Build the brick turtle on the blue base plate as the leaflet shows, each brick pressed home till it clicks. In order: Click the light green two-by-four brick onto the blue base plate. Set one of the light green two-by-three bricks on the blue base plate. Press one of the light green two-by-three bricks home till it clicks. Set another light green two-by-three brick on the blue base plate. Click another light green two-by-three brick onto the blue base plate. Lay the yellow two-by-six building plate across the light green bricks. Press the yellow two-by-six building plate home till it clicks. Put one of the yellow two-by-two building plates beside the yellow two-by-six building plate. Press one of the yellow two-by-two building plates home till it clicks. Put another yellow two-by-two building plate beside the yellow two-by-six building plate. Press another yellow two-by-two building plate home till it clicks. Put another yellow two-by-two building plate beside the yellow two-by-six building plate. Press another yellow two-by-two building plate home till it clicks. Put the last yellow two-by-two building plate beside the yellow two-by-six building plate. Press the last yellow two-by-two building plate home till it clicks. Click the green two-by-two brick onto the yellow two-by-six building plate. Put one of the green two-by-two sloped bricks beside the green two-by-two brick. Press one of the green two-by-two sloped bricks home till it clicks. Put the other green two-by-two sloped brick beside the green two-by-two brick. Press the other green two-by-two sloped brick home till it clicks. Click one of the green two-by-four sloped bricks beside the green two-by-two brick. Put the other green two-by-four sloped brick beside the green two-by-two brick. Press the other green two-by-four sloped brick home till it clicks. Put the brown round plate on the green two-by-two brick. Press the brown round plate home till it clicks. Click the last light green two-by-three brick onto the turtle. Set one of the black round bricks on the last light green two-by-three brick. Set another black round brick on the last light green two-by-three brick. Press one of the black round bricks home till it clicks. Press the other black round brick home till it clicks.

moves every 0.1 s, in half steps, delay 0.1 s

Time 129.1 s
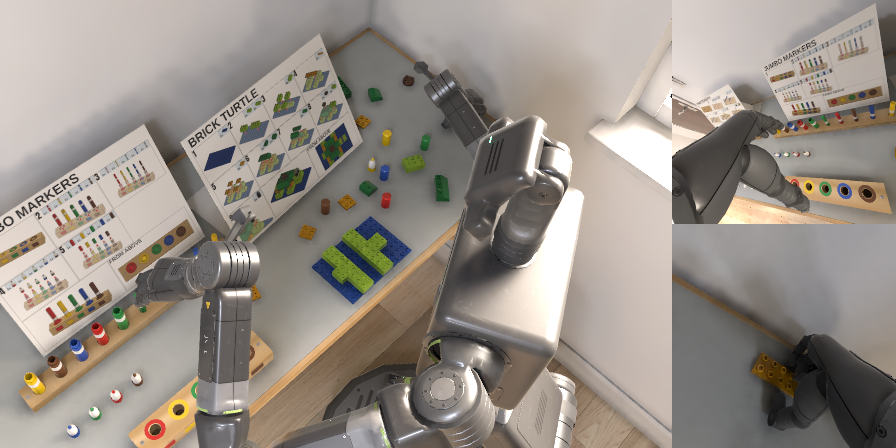C558 R591867555500600500581500559027t516518607i516576607m506544575r490540566l479539559e603820467 L444783386500600500595500468096t515512623i521394624m504394625r487393622l472396602e470775310

hold
R499500497t501505500i501495500
hold
hold
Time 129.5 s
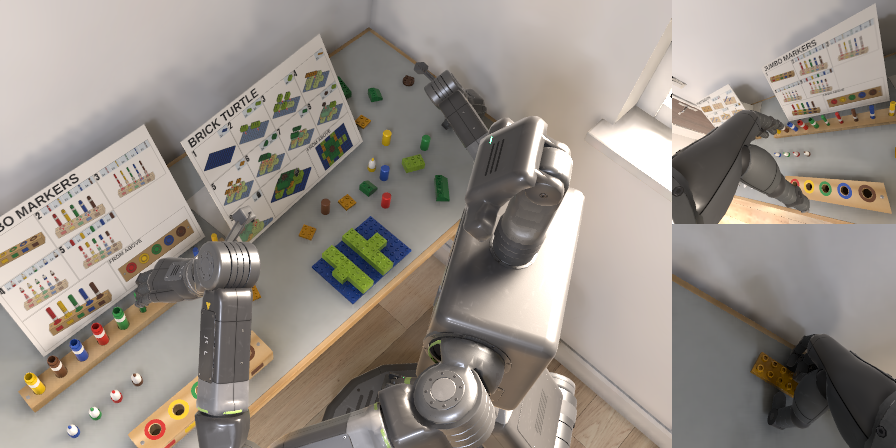C558 R591867555500600500581500559022t517521606i517573607m506544575r490540566l479539559e603820467 L444782386500600500595500468096t515512623i521394624m504394625r487393622l472396602e470775310

Ri500496501
Ri500496501
Rt500499500i500496500
Rt499496500i500495500
